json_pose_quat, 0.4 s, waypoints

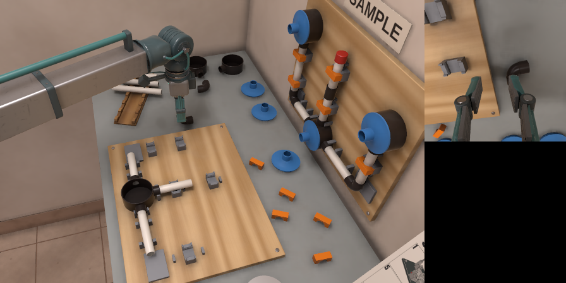R 832 359 931, 0 -1 -100, 13 99 -1, 38. Base. Camera 682 -455 1662, 20 66 -72, 96 -28 1
{"arm": {"position": [0.832, 0.359, 0.931], "rotation": [0.003, 0.067, 0.998, -0.003], "gripper": 0.038}, "base": [0.000, 0.000, 0.000]}

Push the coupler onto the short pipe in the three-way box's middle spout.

{"arm": {"position": [0.853, 0.538, 0.907], "rotation": [0.001, 0.126, 0.992, -0.001]}}
